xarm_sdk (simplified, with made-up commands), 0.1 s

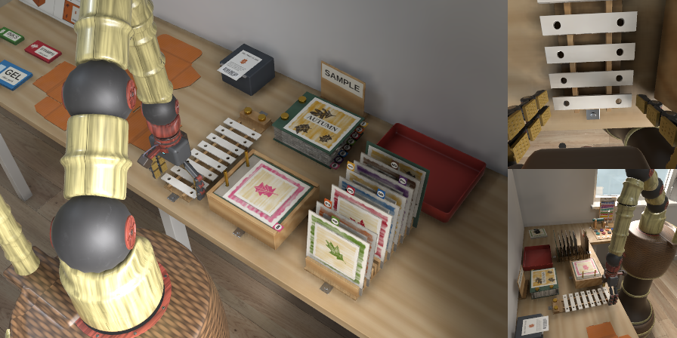R 430 273 798, 1 0 -100, -2 -100 0, 132. Base. Camera -253 -620 2075, 49 45 -75, 61 -79 -8
arm.set_servo_cartesian([429.8, 273.2, 798.4, 179.9, -0.4, -1.0])
arm.set_gripper_position(850)
base.move(0.0, 0.0, 0.0)

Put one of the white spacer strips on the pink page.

arm.set_servo_cartesian([430.0, 273.4, 798.3, 180.0, -0.5, -1.0])
arm.set_gripper_position(721)
